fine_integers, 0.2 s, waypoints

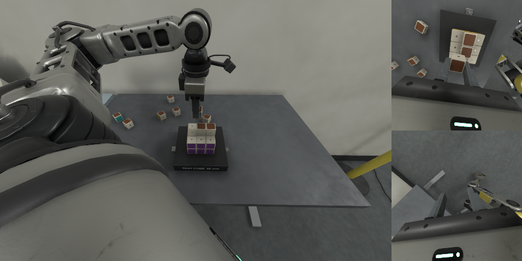R 339 -325 1011, 0 0 -100, -94 -34 0, 51. L 330 294 984, 1 0 -100, -76 -65 -1, 30. Base. Head 46 47. Camera 95 57 1246, 48 49 -73, 72 -70 0
33923,-32487,101132,25734,-17996,39,5052,32993,29407,98365,-28502,13066,-157,3031,0,0,0,7977,8206

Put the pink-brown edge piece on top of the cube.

33929,-32495,101112,25731,-17992,45,5052,29988,29364,97918,-28972,12115,29,2032,-1,-5,-3,7972,8206
